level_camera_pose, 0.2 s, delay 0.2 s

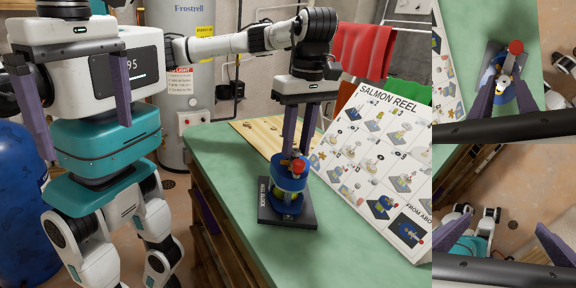R -194 186 397, 0 100 0, -53 0 -85, 128. L 183 294 556, 0 100 0, -95 0 -31, 33. Base. Camera 476, 1 45 89, 100 -1 0
R452546349500600500447500415128 L546574389500600500405500469033 B500500500

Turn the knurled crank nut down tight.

L546574389500600500458500409033
